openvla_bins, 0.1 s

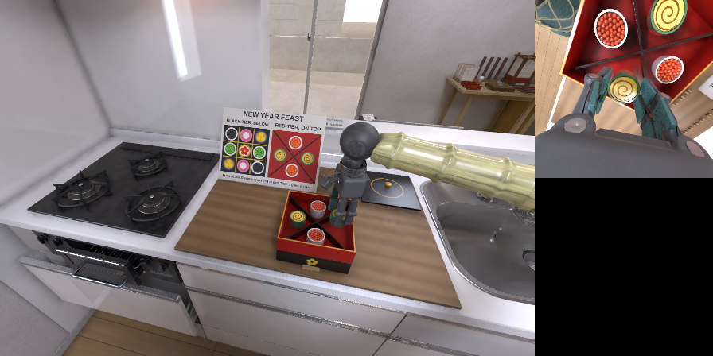R 211 98 688, 0 79 61, -3 -61 79, 48. Base. Camera 652, 0 -79 -61

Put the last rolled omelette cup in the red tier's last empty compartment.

128 133 132 128 128 128 107 128 128 128
